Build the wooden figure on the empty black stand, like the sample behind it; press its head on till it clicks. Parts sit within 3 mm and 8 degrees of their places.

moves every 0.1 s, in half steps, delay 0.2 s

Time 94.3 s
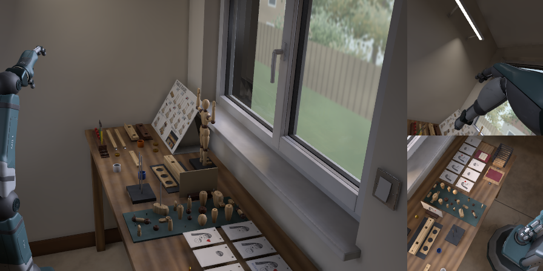C523 R363603640503554584514417553096t515488623i521606624m504606625e358683551

hold
R500498500
R500492500e500492500
R500484500e499484498
R500478500e500476497
R500470500e500470497
R500462500e500462497
R500456500e500456500
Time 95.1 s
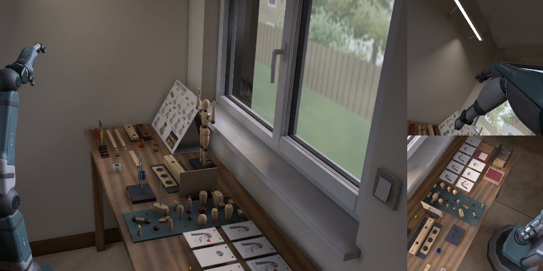C523 R363600640503554584514417553096t515488623i521606624m504606625e358680551

R500450500e501454510
R500444500e502452524
R500450500e502454514
R500454500e501456504
R500456497e499456498
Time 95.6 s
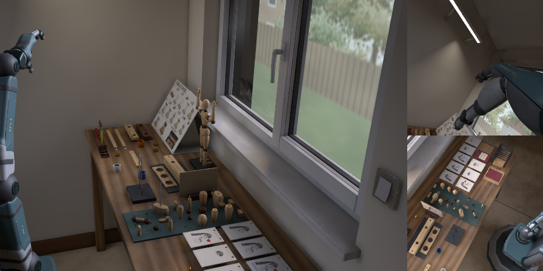C523 R363588640503554584514417554096t515488623i521606624m504606625e359668554

R500456500e500456500
R500456500e500456500
R500458500e501458494
R500458500e499458496
R500458500e499458496
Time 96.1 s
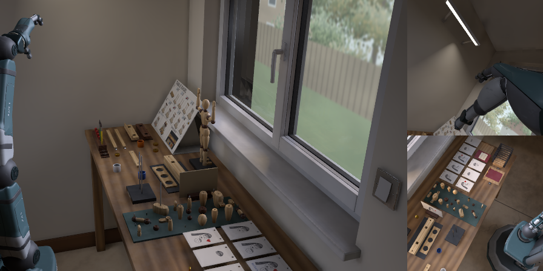C523 R363576640503554584514417553096t515488623i521606624m504606625e359657555

R500456500e500456500
R500458500e500456497
R500454500e500456503
R500456500e500456500
R500458500e499458496
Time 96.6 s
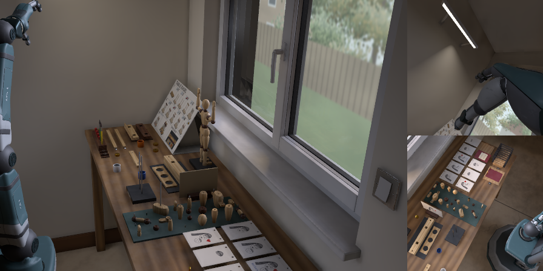C523 R363565640503554584514417554096t515488623i521606624m504606625e359645554

R500456500e500458500
R500456500e500456500
R501456502e500456503
R500458497e499458498
R500460500e500458497
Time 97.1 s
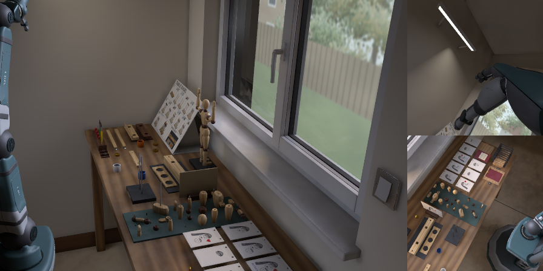C523 R363553641503554584514417554096t515488623i521606624m504606625e359634555

R500458500e500458500
R500454500e501456504
R500456500e501456502
R500458500e499458498
R500458500e500458497
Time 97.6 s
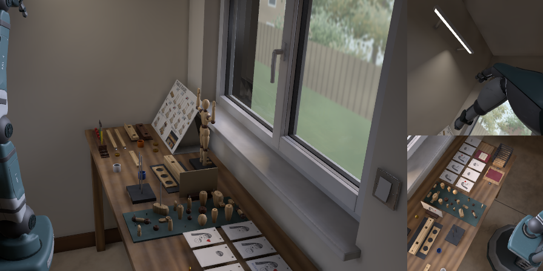C523 R363542640503554584514417553096t515488623i521606624m504606625e359623555

R500456500e499456498
R500456500e500456497
R500456500e500456497
R500458500e499456496
R500456500e500456500
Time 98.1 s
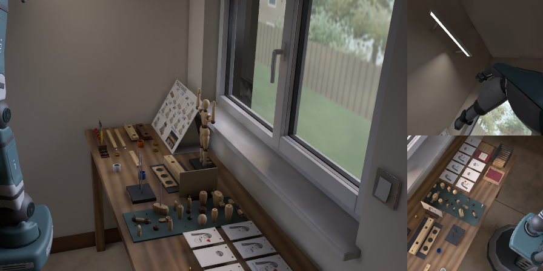C523 R363530640503554584514417554096t515488623i521606624m504606625e359611555

R502458499e500458497
R500462500e498460488
R500470500e498462476
R500476497e499472483
R500486497e501484494
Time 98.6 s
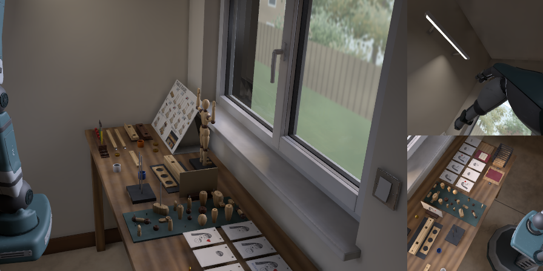C523 R363521640503554584514417554096t515488623i521606624m504606625e359600553

Re500494503
hold
R500498500
hold
hold
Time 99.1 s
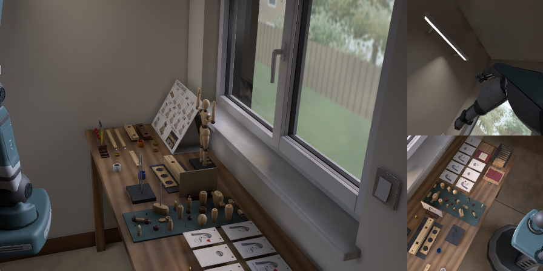C523 R363517640503554584514417554096t515488623i521606624m504606625e358596551

hold
Ri499500500m500495500
Ri497500500m500471496
Ri495500500m501447477
Ri495500500m502447460
Rm502468455
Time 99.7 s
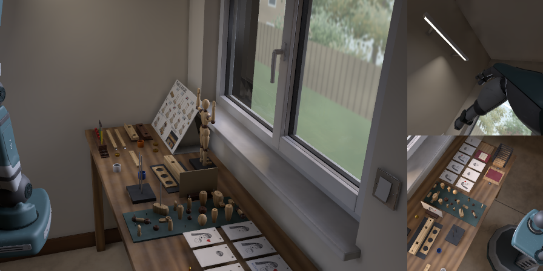C523 R363516640503554584514417553093t515488623i519606624m504587624e358596551

Rm501489471
Rm500499489
Rm500500496
hold
hold
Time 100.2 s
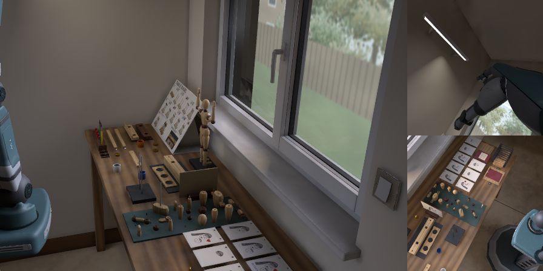C523 R363516640503554584514417553072t515488623i515605624m506544575e358596551

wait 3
R503502503t500501501i500498501
R521514519494508502500t500512502i500483502
R542530538487514506500t500513501
R557542556484520508500t500513501i500487500
R569550565481520511500t500508500i500491499
R574554564481522511500i500489500
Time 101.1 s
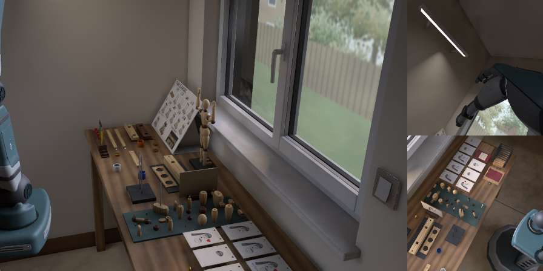C523 R367519644506558581518419556057t515495624i515591626m506544574e358596553

R577558561481520511500t500503498i500488500
R576564554480520514500t500509499i500488500
R577568545480520514500t500511500i500495500
R577574533480520514500t500512500i500495500
R576580523480520514500t500511500
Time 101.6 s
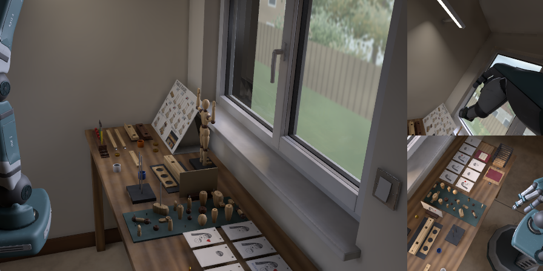C523 R385535660512572568537433564037t515507624i515575625m506544574e358595563

R571584511483520514500t500501500i500496500
R569586502483520514500t501513498i502484496m500500498
R566588489483520514500t500504500i499500500m500500501
R563590482484520516500t500501500i500502500m500500501
R560592476486520514500t500498501i499508502
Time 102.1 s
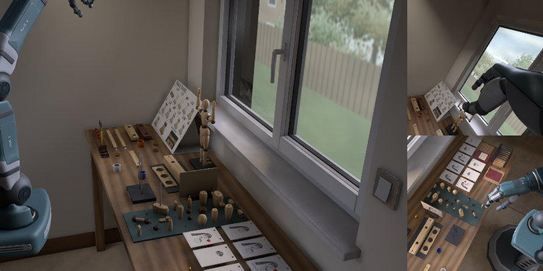C523 R402554665512583555554448566023t515519624i516569625m506544574e358595564

R561590473486520514500t500499500
R561590473486520514500
R561592473486520514500
R559592471487520516500
R561592470489520515500
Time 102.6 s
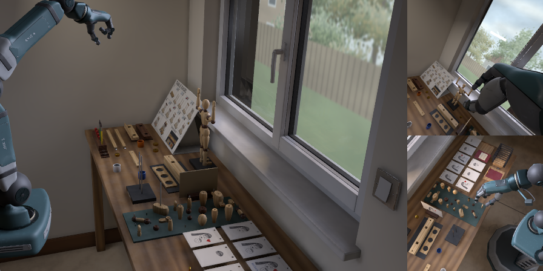C523 R419581659508591541573467560019t515523624i515570626m506544574e354595560

R562592472489520515500
R562592472487520516500
R562592472488520517500
R562594472488520517500
R559592471490518516500
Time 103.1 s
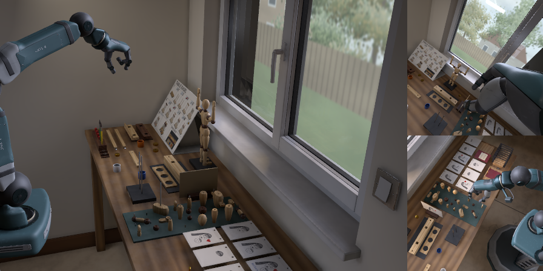C523 R434605652501595530586484548019t515523624i515570626m506544574e353595561

R559592471490518516500
R561592470490518516500
R562594469490518516500
R561594470491518518500
R561592470493518516500
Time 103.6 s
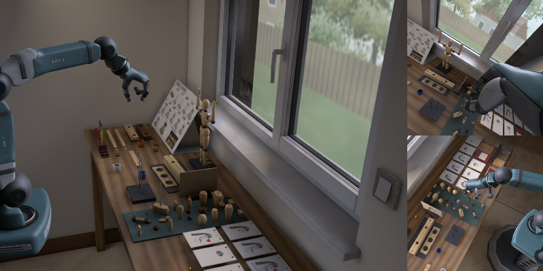C523 R447627646491597523594501535019t515523624i515570626m506544574e359594567

R561594470493518516500
R561594470491518518500
R561594470491518518500
R561594470493518516500
R560594469493516516500
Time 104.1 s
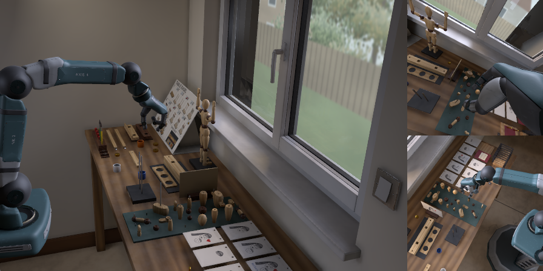C523 R463655638477596518597520517019t515523624i515570626m506544574e372595575

R560592469493516516500
R558594470493516516500
R552596475494514515500
R534588482498510510500
R517572489
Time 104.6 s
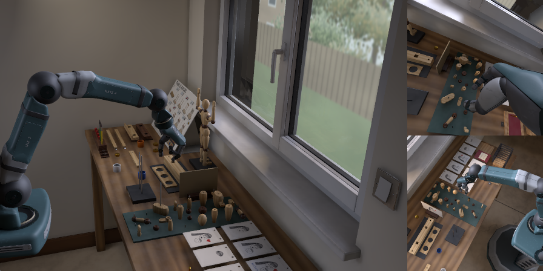C523 R478679631464592516593536500019t515523624i515570626m506544574e391601582

R505542493500502500500
hold
hold
hold
hold
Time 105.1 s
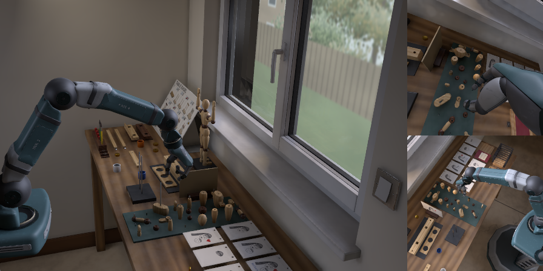C523 R483694629461591516591540495019t515523624i515570626m506544574e399606585

hold
R524512516503502495500
R549524534507504489500
R568536547510504484500
R576540554512506483500
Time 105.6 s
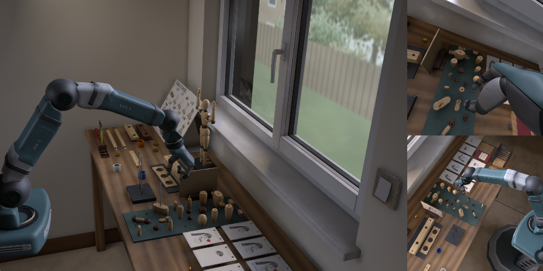C523 R486696631463591518592538495019t515523624i515570626m506544574e400607585

R580542556513506481500
R581544557515506480500
R581544557516508479500
R581542557516508479500
R583542556515506480500
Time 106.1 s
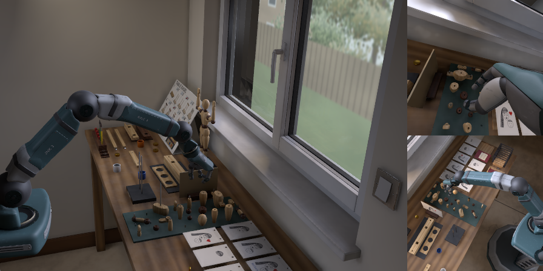C523 R507706645479593529597524494019t516523624i515570626m506544574e413618593

R583544556516506482500
R583544556517508480500
R583544556517508480500
R580546556517506480500
R575550552516506482500
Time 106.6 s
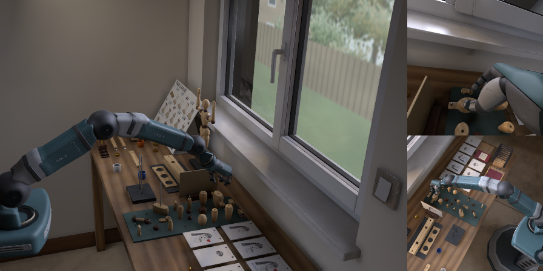C523 R529717660496591542599509490019t516523624i515570626m506544574e426636600

R552558535513504487500
R528560518
R511540507505502496500
hold
hold
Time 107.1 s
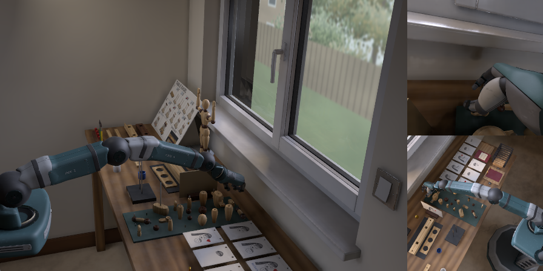C523 R542731670506586550599501487019t515523624i515570626m506544574e434661606

hold
R500516497
R500530497
R500536497
R502532499
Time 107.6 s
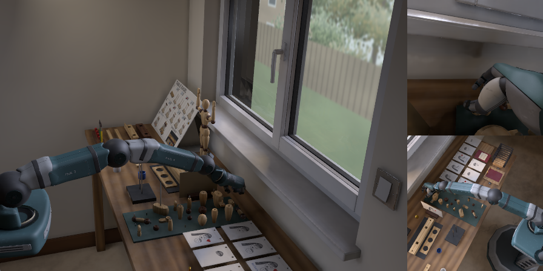C523 R543734670507586551599500487019t515523624i515570626m506544574e435663606

R502520499
hold
hold
hold
R501498489500502500500
R504498476
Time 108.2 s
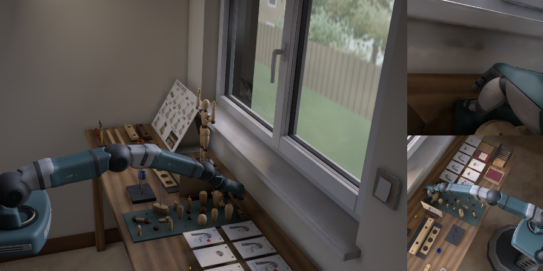C523 R543740670507586551599500487019t516523624i515570626m506544574e436668606

R506498469500504500500
R505500472500504500500
R503500482
hold
hold
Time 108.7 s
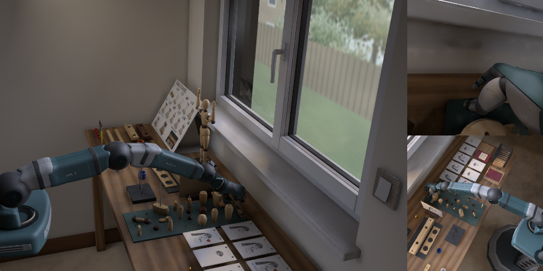C523 R544739665508586551599500484019t516523624i515570626m506544574e436664604

hold
R499486496489490499500
R498472491479480497500
R497466487471472496500
R496472485466468494500
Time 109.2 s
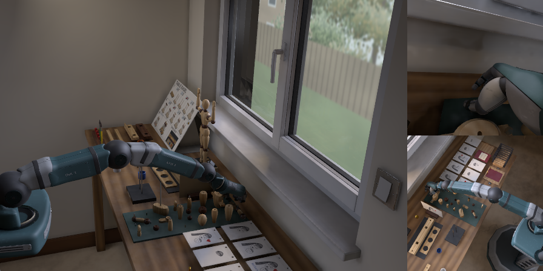C523 R544738663507588547599498488019t516523624i515570626m506544574e436663604

R494480484465464495500
R493486485465464495500
R493492485465464495500
R494496487468464496500
R495498488472468497500
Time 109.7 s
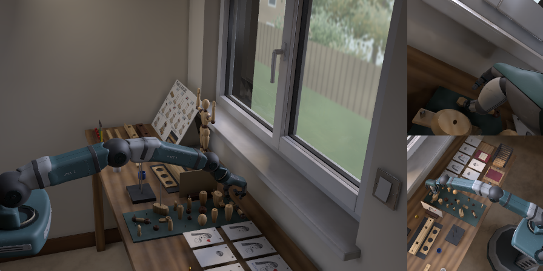C523 R542732658501598520598495520019t516523624i515570626m506544574e436661603

R495498491477474498500
R496498493487484497500
R497500497
R500500500500500500500
hold
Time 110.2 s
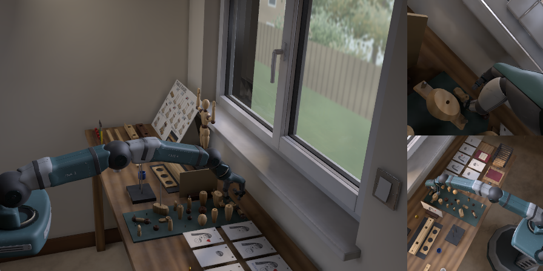C523 R541732655502600501591498542019t516523624i515570626m506544574e436664603

hold
R502500499507510502500
R503500497514518504500
R502500496519526507500
R502500496522530508500
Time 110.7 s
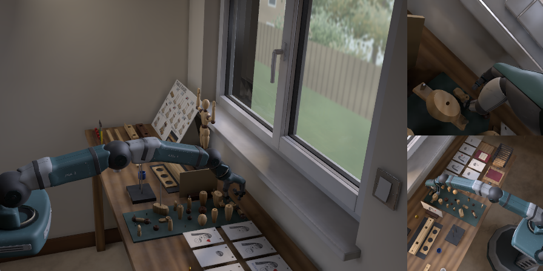C523 R541732655501600504593498537019t516523624i515570626m506544574e436664603

R505498496521528506500
R503500497517522504500
R500500497510512502500
hold
hold
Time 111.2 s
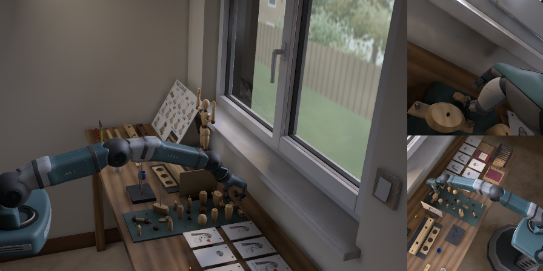C523 R542732655498598520599499515019t516523624i515570626m506544574e436661602

hold
R502516499
R502532499
R502542499
R500536500
R500520500
